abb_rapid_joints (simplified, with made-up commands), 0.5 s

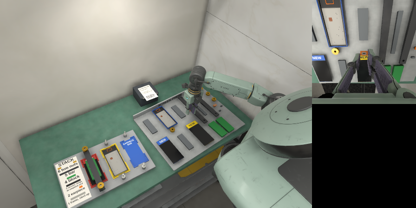R joints 79 103 -79 115 -74 94 38, 630 -142 103, 0 -1 -100, 1 -100 1, 20. Torso joints 588. Base. Camera 62 479 1021, 56 -39 -73, -53 -84 4
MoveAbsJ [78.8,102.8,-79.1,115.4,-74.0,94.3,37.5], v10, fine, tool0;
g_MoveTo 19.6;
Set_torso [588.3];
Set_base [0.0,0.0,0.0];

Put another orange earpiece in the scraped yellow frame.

MoveAbsJ [63.0,106.6,-80.3,117.6,-71.1,90.6,56.2], v300, fine, tool0;
g_MoveTo 17.8;
Set_base [0.0,-0.1,0.0];
